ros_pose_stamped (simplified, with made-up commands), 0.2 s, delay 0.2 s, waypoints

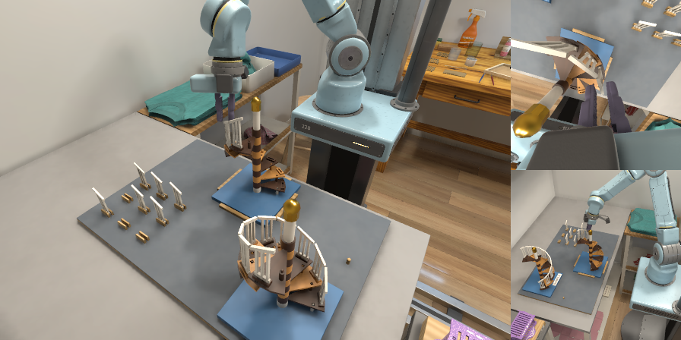R 502 -98 248, 21 12 -97, 49 -87 0, 14. Base. Camera 939 285 566, -63 -45 -64, -57 82 -1
pose: {position: {x: 0.5022, y: -0.0984, z: 0.2485}, orientation: {x: -0.960, y: -0.253, z: -0.118, w: 0.030}}
gripper: {position: 0.0140}
base: {forward: 0.0000, left: 0.0000, turn_left: 0.000}

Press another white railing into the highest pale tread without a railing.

pose: {position: {x: 0.5090, y: -0.1133, z: 0.2733}, orientation: {x: -0.983, y: -0.147, z: -0.108, w: 0.011}}
gripper: {position: 0.0134}
